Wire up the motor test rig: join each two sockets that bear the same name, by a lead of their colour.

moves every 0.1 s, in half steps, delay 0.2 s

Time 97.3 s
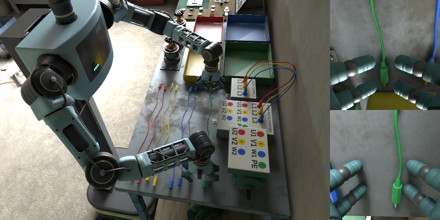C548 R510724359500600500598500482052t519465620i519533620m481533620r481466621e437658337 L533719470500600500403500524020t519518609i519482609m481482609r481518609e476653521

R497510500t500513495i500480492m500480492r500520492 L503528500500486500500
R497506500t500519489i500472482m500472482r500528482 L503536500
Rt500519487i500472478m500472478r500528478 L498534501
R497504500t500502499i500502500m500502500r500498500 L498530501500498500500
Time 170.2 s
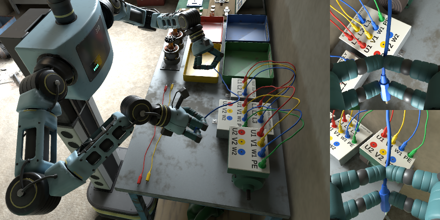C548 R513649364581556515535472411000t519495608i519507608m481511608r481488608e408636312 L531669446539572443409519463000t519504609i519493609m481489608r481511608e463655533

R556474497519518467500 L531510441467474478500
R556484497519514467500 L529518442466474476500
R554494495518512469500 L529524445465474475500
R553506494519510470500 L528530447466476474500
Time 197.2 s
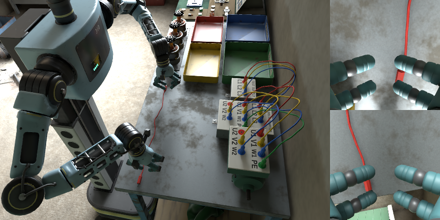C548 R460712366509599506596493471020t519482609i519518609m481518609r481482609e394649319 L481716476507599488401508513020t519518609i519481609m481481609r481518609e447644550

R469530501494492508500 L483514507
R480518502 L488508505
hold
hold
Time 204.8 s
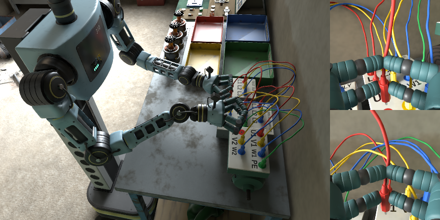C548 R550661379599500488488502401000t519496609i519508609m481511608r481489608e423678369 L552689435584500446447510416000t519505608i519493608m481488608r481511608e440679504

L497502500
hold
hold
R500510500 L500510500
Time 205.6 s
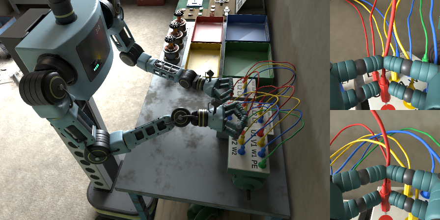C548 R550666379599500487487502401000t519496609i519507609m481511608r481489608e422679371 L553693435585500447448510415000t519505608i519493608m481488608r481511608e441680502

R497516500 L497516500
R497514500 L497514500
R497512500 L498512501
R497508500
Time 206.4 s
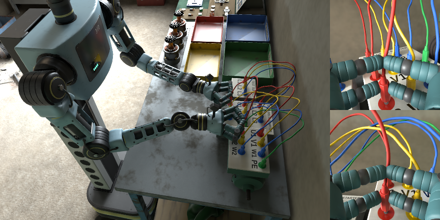C548 R550670379599500488488502401000t519496609i519507609m481511608r481489608e420679375 L553698435585500447448510416000t519505608i519493608m481488608r481511608e442679501

R500508500 L500510500
R502514499t500513487i500479479m500480482r500520481 L500516500t500487488i500520480m500520482r500481482
R502520499t500517482i500476471m500477474r500524473 L500522500t500484483i500523472m500524474r500477474
R502524499t500517481i500475470m500476473r500524472 L502522499i500523472m500524473r500477474
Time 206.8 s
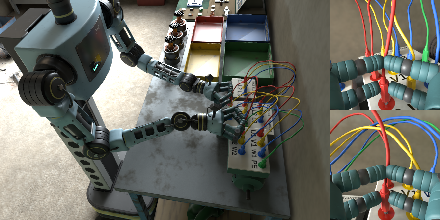C548 R550671379599499488488502401000t519496609i519507609m481511608r481489608e420679375 L553698435585500447448510416000t519505608i519493608m481488608r481511608e442679501

R503524497 L502526499t500483482i500523471
R506528498i500476471m500478475r500523473 L502528499
Rr500523474 L503528500
L504520499500502503500m500523474
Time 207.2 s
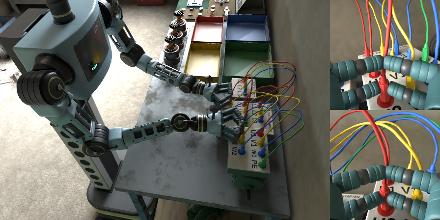C548 R550672379599499488488502401000t519496609i519506608m481510607r481490607e420679377 L553700435585500447448511415000t519504608i519493608m481488608r481510607e443679500

R506518498 Lm500523475
hold
hold
hold
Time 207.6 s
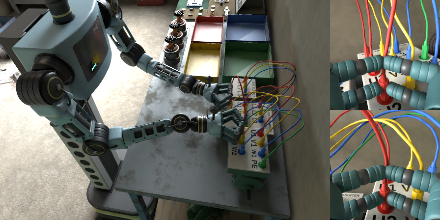C548 R550673379599499488488501401000t519496609i519506608m481510607r481490607e420679378 L552700435585500447447510416000t519504608i519493608m481489607r481509607e444679501

hold
hold
hold
hold
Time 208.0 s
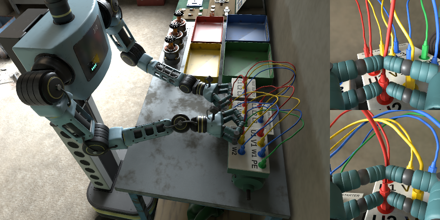C548 R550673379599499488488501401000t519496609i519506608m481510607r481490607e421679378 L552700435584500446447510416000t519504608i519493608m481489607r481509607e444679501

R506508498 L504510499
R506502498i500476472r500522475e499502487 L504502499t500484483i500523472m500522476r500478476
R506500498t500511488i500482481m500482483r500518483e501500489 Lt500489489i500518481m500518484r500483484
Rt500498496i500497494m500495495r500504495e500500497 Lt500502497i500503494m500505496r500496496
Rt500487500i500510500m500507501r500493501 Lt500512501i500491500m500494502r500507502
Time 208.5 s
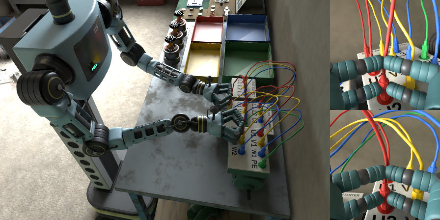C548 R550673379599500488488501401000t519496609i519506608m481510607r481490607e420679377 L553700435584501446447510416000t519504608i519493608m481489607r481509607e443679501

Rt500486500i500513501m500509502r500491502 L503502497t500514501i500488501m500492502r500509502
Rt500488502i500513503m500509503r500491503 Li500488503m500492503r500509503
Rt500496501i500506502m500508504 Lt500505501i500494502m500495502
Rm500507504r500499501 Lt500500501m500499501r500502501
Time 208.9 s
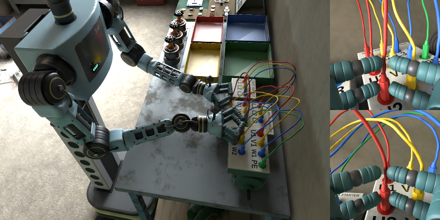C548 R550674379599500488488502401010t519486608i519512607m481513606r481486607e420679376 L553701435585501447447510416010t519514608i519488607m481485608r481514608e443679501

R499498496m500507504 L494498500t500499500
R489496496m500507504 L488496505r500499500
R475490498 L476492513
R449484502 L453484525
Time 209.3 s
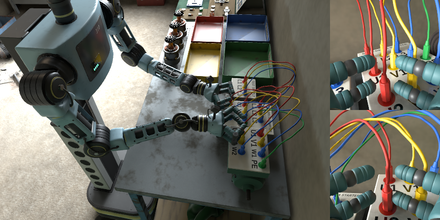C548 R550674379599500487487502401021t519482609i519519609m481517608r481481609e420679377 L553701435585501447447510416020t519518609i519482609m481482610r481519609e442679501

R423476509m500501501 L431476536
R400466516m500497499e418510476 L412466545
R390458520m500496498 L399458546
R387454519m500496498 L395452541
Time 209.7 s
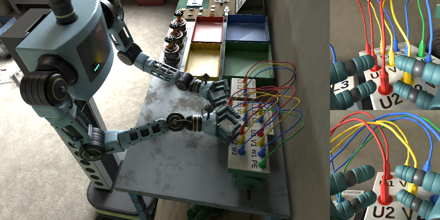C548 R544672379599500487487502401021t519482609i519518609m481523611r481482609e414681375 L547699438585501447447510416020t519518609i519482609m481482610r481518609e436680506

R388450521 L394448537
R392446520e414490490 L397446531
R401446520 L403446526
R421454516 L422456517
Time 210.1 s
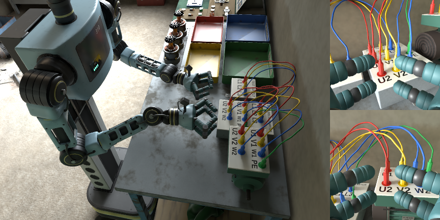C548 R524664383599500488488502401021t519482609i519518609m481519609r481482609e398681371 L529691446585502447447510416020t519518609i519482609m481482610r481518609e418677514

R445466511 L445468511
R470480505 L470482505
hold
hold
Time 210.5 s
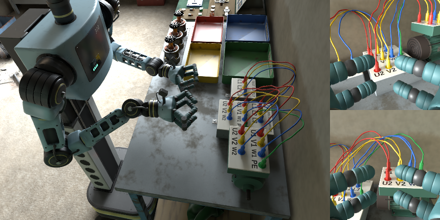C548 R509656386599500488488502401021t519482609i519518609m481518609r481482609e385679370 L514682449585501447447510416020t519518609i519482609m481482610r481518609e403671518

hold
hold
hold
hold
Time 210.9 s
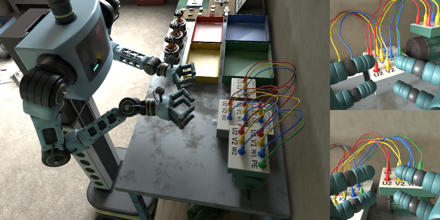C548 R508655386599500488488502401021t519482609i519518609m481518609r481482609e385679370 L514682449585501447447510416020t519518609i519482609m481482610r481518609e402671518

hold
hold
hold
L499500498
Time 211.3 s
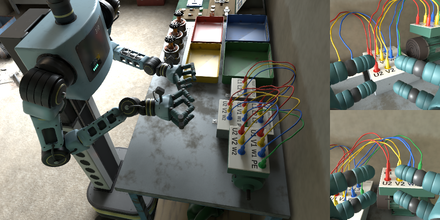C548 R508655386599500488488502401021t519482609i519518609m481518609r481482609e385679370 L513682449585501447447510416020t519518609i519482609m481482610r481518609e402671518

hold
hold
hold
hold
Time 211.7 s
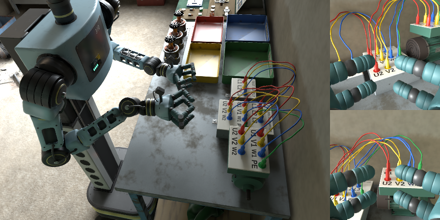C548 R508655386599500488488502401021t519482609i519518609m481518609r481482609e385679370 L514682449585501447447510416020t519518609i519482609m481482610r481518609e402671518

done
